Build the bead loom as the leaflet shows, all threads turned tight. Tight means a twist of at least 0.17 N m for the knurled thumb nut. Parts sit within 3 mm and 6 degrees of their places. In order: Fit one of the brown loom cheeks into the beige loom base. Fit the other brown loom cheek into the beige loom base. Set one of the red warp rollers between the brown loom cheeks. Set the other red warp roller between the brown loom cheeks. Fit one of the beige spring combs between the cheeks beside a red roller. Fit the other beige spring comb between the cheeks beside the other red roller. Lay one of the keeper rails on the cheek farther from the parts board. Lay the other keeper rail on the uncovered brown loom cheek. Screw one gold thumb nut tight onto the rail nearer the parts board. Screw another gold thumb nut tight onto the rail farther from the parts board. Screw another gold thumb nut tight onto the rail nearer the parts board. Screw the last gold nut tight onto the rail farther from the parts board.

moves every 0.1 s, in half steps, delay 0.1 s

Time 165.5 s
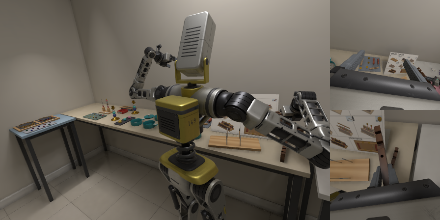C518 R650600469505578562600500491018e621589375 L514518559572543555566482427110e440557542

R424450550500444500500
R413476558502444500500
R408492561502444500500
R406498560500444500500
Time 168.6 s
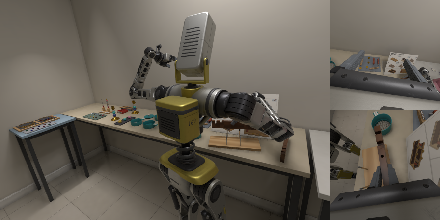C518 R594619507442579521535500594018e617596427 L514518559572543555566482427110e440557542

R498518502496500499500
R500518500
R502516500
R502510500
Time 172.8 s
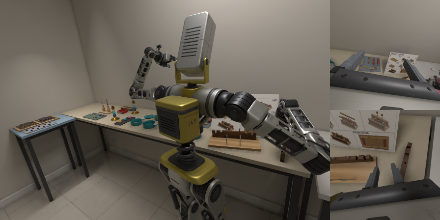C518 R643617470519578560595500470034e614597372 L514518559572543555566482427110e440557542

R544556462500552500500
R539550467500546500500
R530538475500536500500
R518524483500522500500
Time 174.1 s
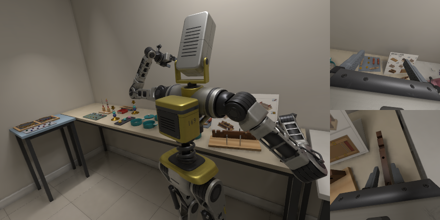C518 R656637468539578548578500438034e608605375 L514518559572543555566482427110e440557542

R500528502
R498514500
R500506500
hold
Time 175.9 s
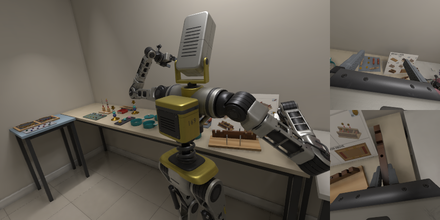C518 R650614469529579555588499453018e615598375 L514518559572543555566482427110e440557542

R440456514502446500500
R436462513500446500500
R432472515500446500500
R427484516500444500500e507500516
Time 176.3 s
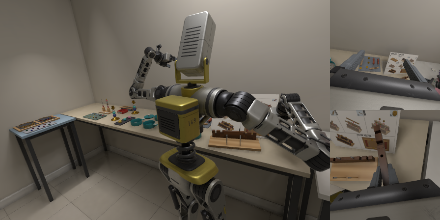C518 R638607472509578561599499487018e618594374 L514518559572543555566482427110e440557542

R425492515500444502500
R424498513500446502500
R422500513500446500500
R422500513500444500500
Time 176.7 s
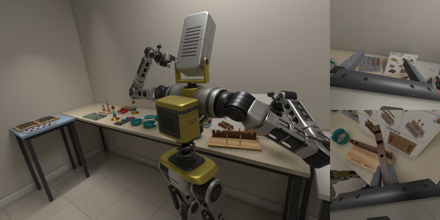C518 R622605475483579559596500528018e619594378 L514518559572543555566482427110e440557542

R424502511500444500500
R427504509500446502500
R427510508500446502500
R429518508500444500500
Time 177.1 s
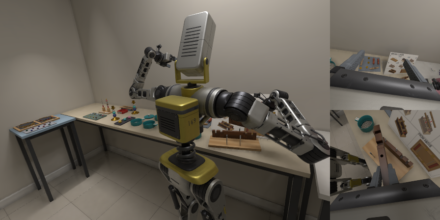C518 R605606477460579547576500565018e621596386 L514518559572543555566482427110e440557542

R433528507500444500500
R440532504500448500500
R453528503500458500500
R467520503500470500500
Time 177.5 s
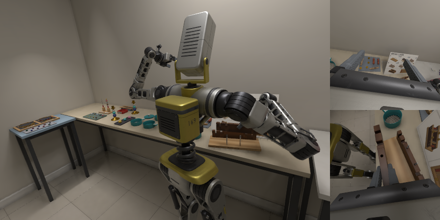C518 R591612478444579527544500590018e620599397 L514518559572543555566482427110e440557542

R484510501500484500500
hold
hold
hold
R492500519
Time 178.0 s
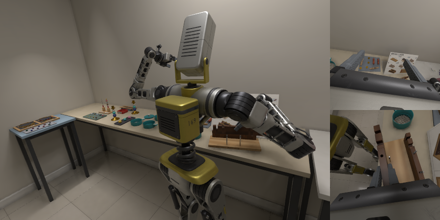C518 R588614478442579521534500594018e620600401 L514518559572543555566482427110e440557542

R485502534500502500500e493512535
R485510532
R492518517
R499514506
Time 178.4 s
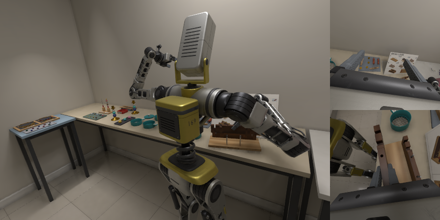C518 R586615484442579521535500594018e619601406 L514519559572543555566482427110e440557542

R500508502
hold
hold
hold
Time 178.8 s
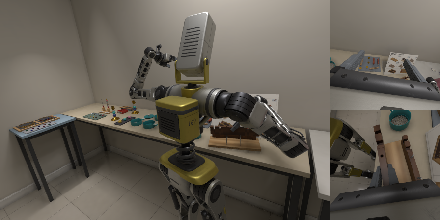C518 R586618484442579522535500594018e618602406 L514518559572543555566482427110e440557542

R500506500
R500512498502500498500
R498514498503500496500
R498514498501500494500
R500516500501498496500
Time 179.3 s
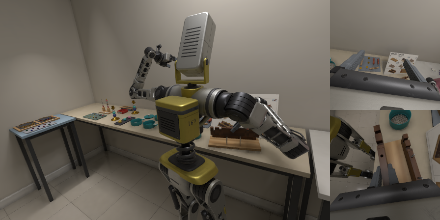C518 R585620484443579523535498594018e617603405 L514518559572543555566482427110e440557542

R500516500
R500516500
R500514500
R500508500
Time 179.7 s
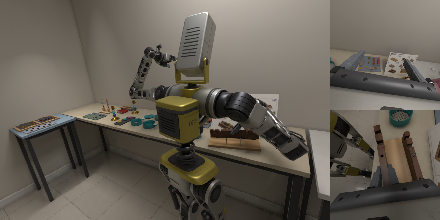C518 R585624484444580522534498594018e617604404 L514518559572543555566482427110e440557542

hold
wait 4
R498498498
hold
hold
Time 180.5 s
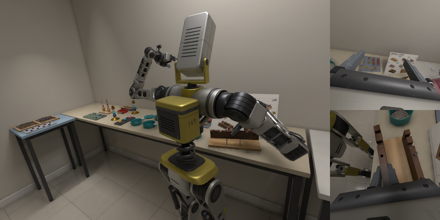C518 R585624484444580522535498594018e617604404 L514518559572543555566482427110e440557542

R500516500500500502500
R500532500499500506500
R502544500497500505500
R500546500
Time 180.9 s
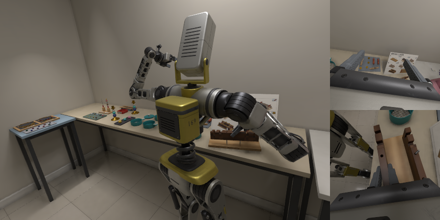C518 R585628484443579523535499594018e616605403 L514518559572543555566482427110e440557542

R500540500
R500528500500500500500
R500514500
hold
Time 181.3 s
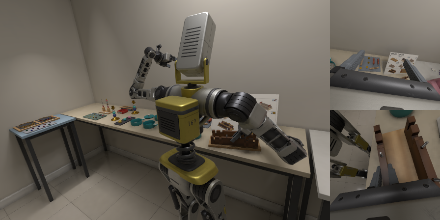C518 R585636484442578522535500594018e614607402 L514518559572543555566482427110e440557542

hold
R500502500500500500511
hold
hold
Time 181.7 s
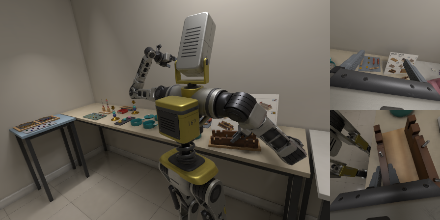C518 R585637484442578521535500594029e613607402 L514518559572543555566482427110e440557542

hold
R500480500500500500511
R500446500
R502422500
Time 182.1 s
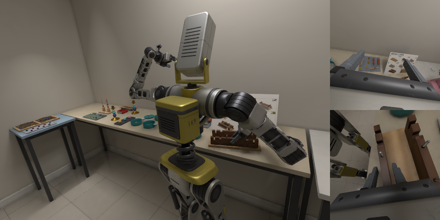C518 R585633484442578522535500594040e615606402 L514518559572543555566482427110e440557542

R500420500
R500442500e509486516
R500472500
hold
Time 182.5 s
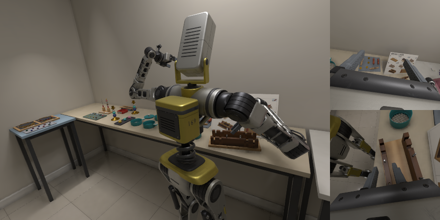C518 R586620484442579522535500594040e618602405 L514518559572543555566482427110e440557542

hold
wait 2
B499500501
B495500506
B488500516
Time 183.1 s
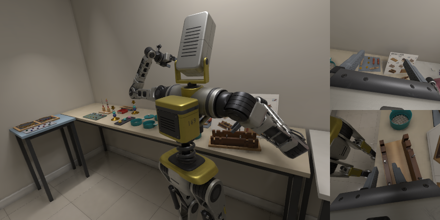C518 R585619484442578521535500594040e617602405 L514518559572543555566482427110e440557542

B479500527
B470499538
L495500497 B462498549
R498500500 B456497558
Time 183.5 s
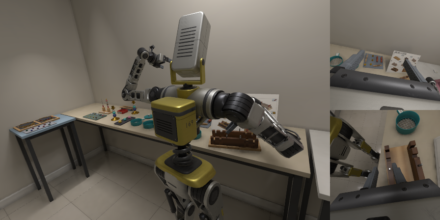C518 R573619484440578516526500597040e611602408 L495519551567543561573482434110e419557523

L496498497 B451497565
B446497570
B443496574
B441496577
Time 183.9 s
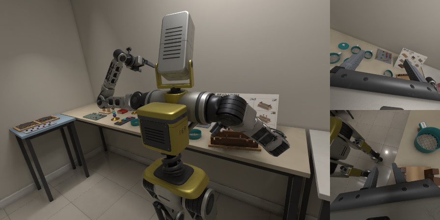C518 R546619478438578503506500600040e598602412 L456518529553543573584482450110e387557485

L500500498 B441496578
R500500500 L500500500 B442496577
B444496575
B447496570
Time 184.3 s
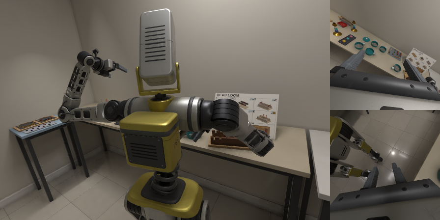C518 R518619465439578489482500598040e584602414 L418518493534543584594482471110e361557435

B451497564
R502500500 B457498556
B464498547
B472499537
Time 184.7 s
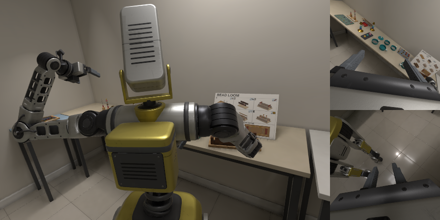C518 R500619452442578479466500594040e575602413 L397518462520543588597482487110e352557402

L505500505 B480499527
B489500515
R504500503 B497500506
B506500507
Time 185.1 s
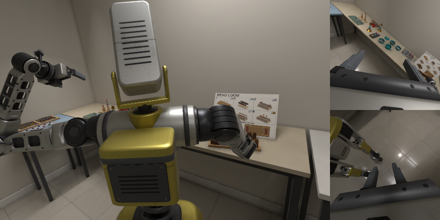C518 R491619444444578474458500591040e570602412 L388518445512542590598482495110e349557382

B515500515
B524501525
R498502502 B531501534
B538502543
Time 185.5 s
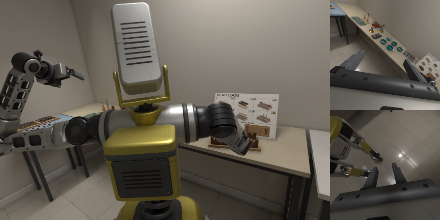C518 R489619451445578472454500589040e569602421 L385518448508543590598482500110e348557382

B545502551
L498502500 B552503558
R498500502 L498502502 B557503563
B562504568
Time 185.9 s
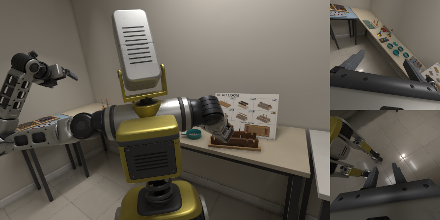C518 R475619470450578464441500581040e559602453 L374518452495543590597482514110e347557382

B565504572
B568505575
L498500500 B569505577
B570505578
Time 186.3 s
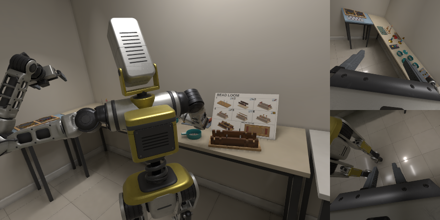C518 R451619496459578453425500566040e536602497 L356518456475543587592482535110e345557381

B570505577
B568505575
B565505572
B562504569
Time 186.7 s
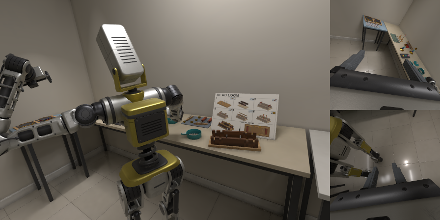C518 R416619518472578444411500545040e493602545 L334518455454543578580482557110e342557380

B557503564
B552503558
B546502551
B539502543
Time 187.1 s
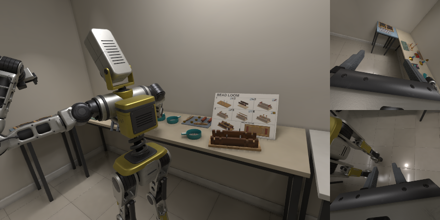C518 R387619528483578440404500527040e460602568 L318518451440543568568482571110e341557379

R502500500 L502500500 B531501535
L502500500 B523500526
B515500517
L502498502 B507500507
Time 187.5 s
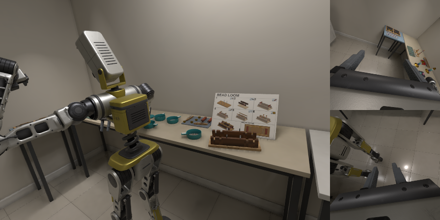C518 R372619532489578439402500518040e443602577 L311518448434543561560482578110e341557378

B502500499
L502500498 B501500492
R502500500 B502500486
B504500480
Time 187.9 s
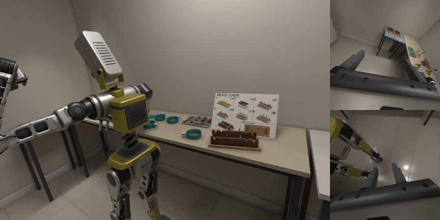C518 R371619533489578439402500519040e444602577 L310518450434543562561482577110e338557381

B506500474
L500500502 B507500468
R500500502 B507500462
L500500502 B508499457
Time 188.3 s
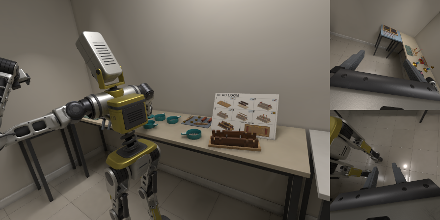C518 R375619539483578440404500527040e452602577 L306518462440543567567482572110e328557391

B509499451
B510499446
L500500502 B511500441
B512500437
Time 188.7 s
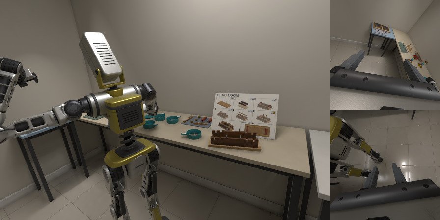C518 R383619550474578443409500541040e466602576 L303518484451543576577482561110e313557412

B512499433
R502500500 B513499429
B513499426
B514499423
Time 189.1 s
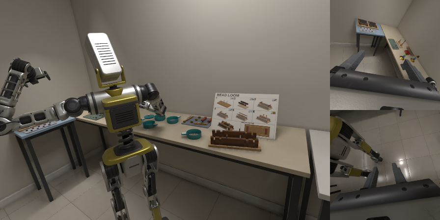C518 R396619562463578450420500559040e483602570 L305518514467543584588482543110e299557443

L500500500 B515499421
B515499418
B515499417
B515499416
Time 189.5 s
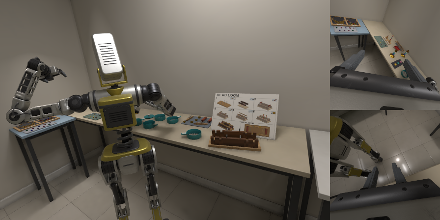C518 R412619571453578459434500575040e497602562 L312518544486543589595482524110e292557471

B516499415
B516498415
B516498415
B515499416
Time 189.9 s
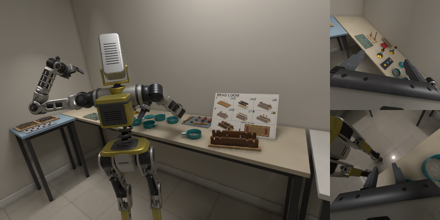C518 R433619578444578472455500589040e513602547 L330518577509543590598482498110e292557511

B515499417
B515499419
B515499421
B514499423
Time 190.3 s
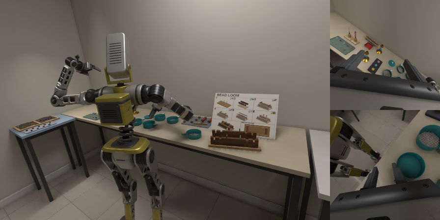C518 R458619578439578489482500598040e527602524 L358518606534543584594482471110e305557558

B513499426
B513499430
B512499434
B511499438
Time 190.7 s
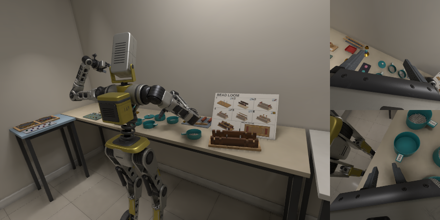C518 R476619574438578503504500600040e532602506 L385518623552543574585482451110e323557587

B510500443
B510500447
L498500500 B509500452
B508500458
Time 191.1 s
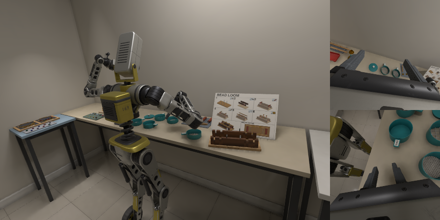C518 R488619568439578512519500598040e532602496 L406518631562543565577482439110e336557602

B507500464
R498500502 B506500469
B504499475
L498500500 B503499481
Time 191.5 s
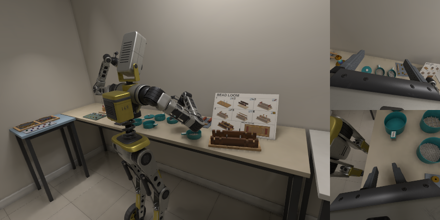C518 R497619564441578519530500595040e532602486 L422518635569543558569482430110e349557615

B502500487
B501501493
L498500502
hold
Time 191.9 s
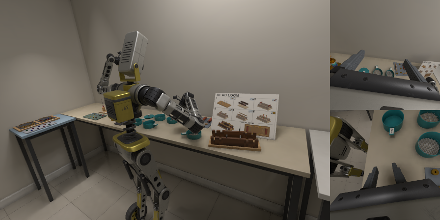C518 R500619561442578521534500594040e532602482 L428518636572543555566482427110e354557618

hold
hold
hold
R505482485500512500500
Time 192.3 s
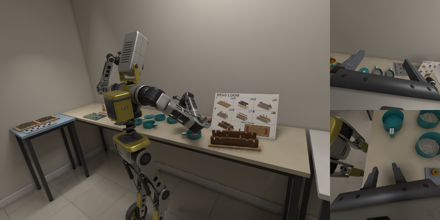C518 R499619561442578521534500594040e532602483 L427518636572543555566482427110e354557618

R513460468502526502500
R525438450504540503500
R534426444504550503500
R550432455504554503500
